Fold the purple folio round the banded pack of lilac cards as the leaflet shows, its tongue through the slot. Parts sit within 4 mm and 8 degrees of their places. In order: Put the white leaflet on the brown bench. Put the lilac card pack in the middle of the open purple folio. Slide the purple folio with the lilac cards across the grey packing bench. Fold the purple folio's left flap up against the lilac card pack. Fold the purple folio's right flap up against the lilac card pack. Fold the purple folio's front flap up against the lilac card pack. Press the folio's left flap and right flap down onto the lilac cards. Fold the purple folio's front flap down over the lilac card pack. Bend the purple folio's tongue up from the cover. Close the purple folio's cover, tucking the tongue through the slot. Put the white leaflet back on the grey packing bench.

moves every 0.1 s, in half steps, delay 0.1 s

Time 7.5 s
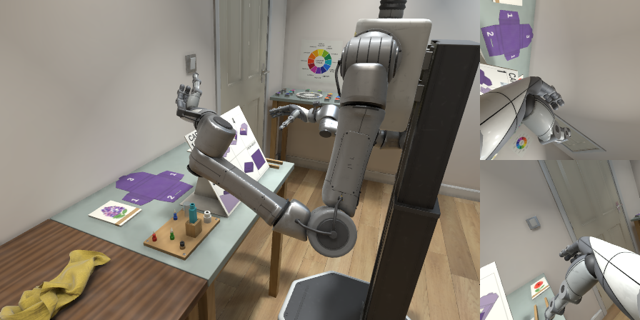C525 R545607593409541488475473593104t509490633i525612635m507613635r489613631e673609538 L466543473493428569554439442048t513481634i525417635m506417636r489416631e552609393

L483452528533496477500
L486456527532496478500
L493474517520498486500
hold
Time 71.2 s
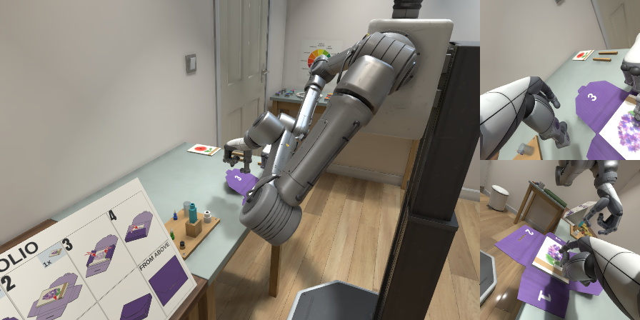C525 R534647529490598482451479415000t527586602i531619631m505543570r489541563e598554614 L500622496490599509573514433019t516474622i517425624m507453580r489457572e519595388

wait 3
L504498498t500497501i500496501m500500502
Lt502483504i499480505m499500516r500501507
Lt508454500i502449500m497468550r499493534
Lt513432484i507435487m497412547r495450557
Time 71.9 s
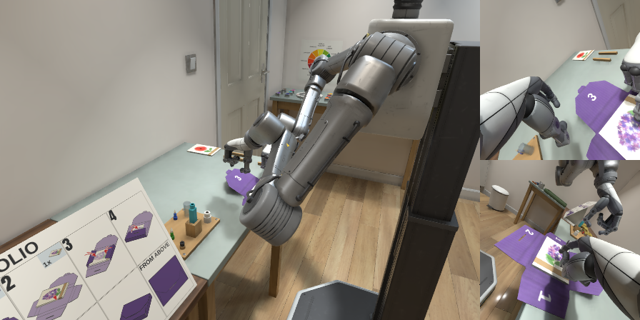C525 R534647529490598482451479415000t527586602i531619631m505543570r489541563e598554614 L500622496490599509573514433017t516470624i517419626m506454584r489457573e519595388

Lt512440476i508444477m499390516r493394531
Lt508464478i510469481m501416486r493401504
Lt504485487i506488490m501463480r495440481
Lt501495496i504498499m500492494r499485490
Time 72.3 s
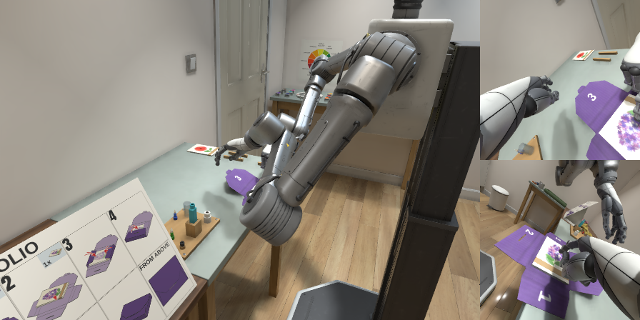C525 R534647529490598482451479415000t527586602i531619631m505543570r489541563e598554614 L500622496490599509573514433036t529401607i525349609m504349623r483366622e519595388

Lt500501500i502508508m500525515r501508506
Lt499506501i503516514m501586514r503558519
Lt498514499i503527520m501613471r507602490
Lt498513498i502522515m501586441r507594448
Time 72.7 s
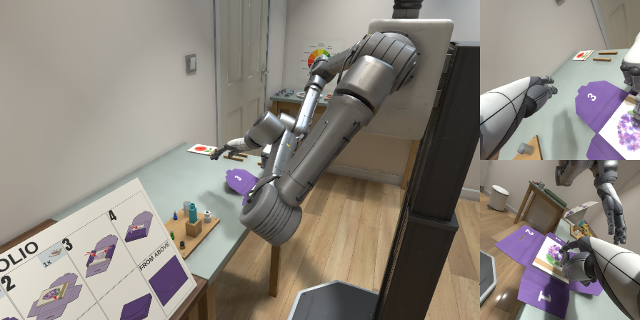C525 R534647529490598482451479415000t527586602i531619631m505543570r489541563e598554614 L500622496490599509573514433021t529400605i530354614m505372634r483367623e519595388

Lt499508497m500534444r506551438
Lt499509498
Li500504502m500500492
Li499506502m500499494r500499493
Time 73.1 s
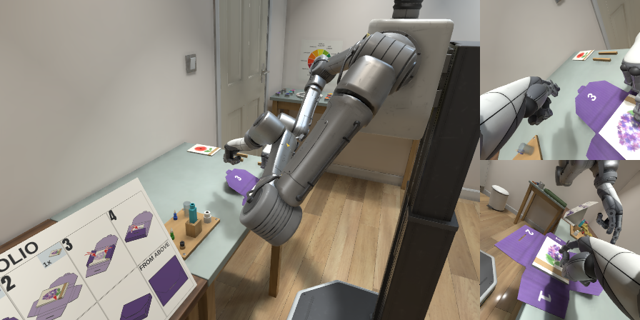C525 R534647529490598482451479415000t527586602i531619631m505543570r489541563e598554614 L500622496490599509573514433000t528404608i532375629m505458575r490460570e519595388

R498498492 L506506488504506503500m500498496
R493498481500498500500 L516518468509516509500t500503500m500499497
R489500468500496500500 L529532444513522514500
R485500454500494500500 L544540426516524515500t500502500
